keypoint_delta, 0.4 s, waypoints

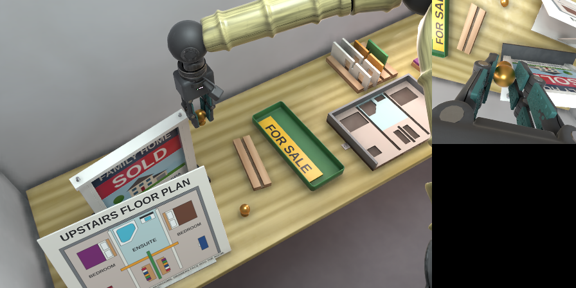R -92 791 661, 0 100 -1, -87 0 -49, 28. Base. Camera 1144, -5 81 58, 100 6 0

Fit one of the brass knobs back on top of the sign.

R453465534463500498533500508 B500500500
